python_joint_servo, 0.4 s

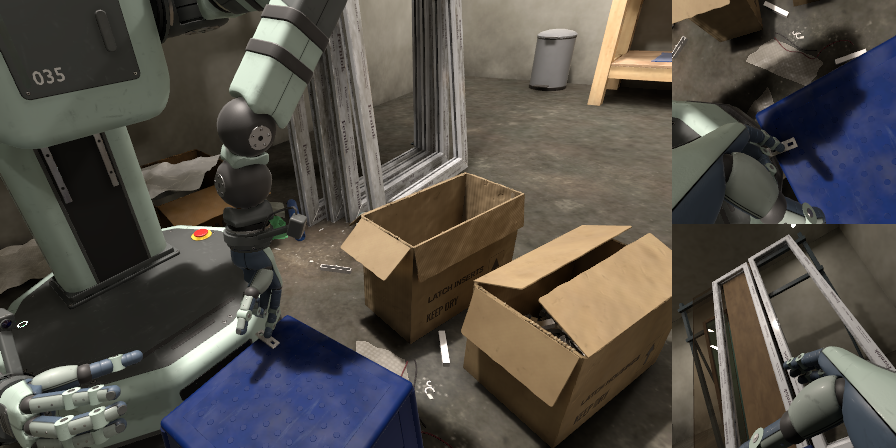R joints 18 51 86 99 -73 -18 -64, 394 -142 430, 46 89 0, 80 -41 43, 81, tips 13 -10 103, 18 89 104, 3 90 105, -11 90 102. L joints 101 7 39 118 30 18 125, 362 24 340, 34 -67 -66, 28 -59 75, 48, tips 13 2 104, 13 -81 105, 5 -37 62, -8 -34 56. Torso joints 307. Camera 729 -181 730, -60 62 -51, 74 66 -7
right.servo_j([0.319, 0.890, 1.494, 1.725, -1.267, -0.314, -1.118])
right.gripper.move(0.081)
right.move_thumb(0.013, -0.010, 0.103)
right.move_index(0.018, 0.089, 0.104)
right.move_middle(0.003, 0.090, 0.105)
right.move_ring(-0.011, 0.090, 0.102)
left.servo_j([1.758, 0.114, 0.673, 2.057, 0.525, 0.322, 2.176])
left.gripper.move(0.048)
left.move_thumb(0.013, 0.002, 0.104)
left.move_index(0.013, -0.081, 0.105)
left.move_middle(0.005, -0.037, 0.062)
left.move_ring(-0.008, -0.034, 0.056)
torso.move(0.307)

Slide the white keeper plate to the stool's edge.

left.servo_j([1.752, 0.106, 0.676, 2.081, 0.530, 0.350, 2.196])
left.gripper.move(0.050)
left.move_index(0.012, -0.085, 0.104)
left.move_middle(0.005, -0.037, 0.063)
left.move_ring(-0.008, -0.033, 0.056)
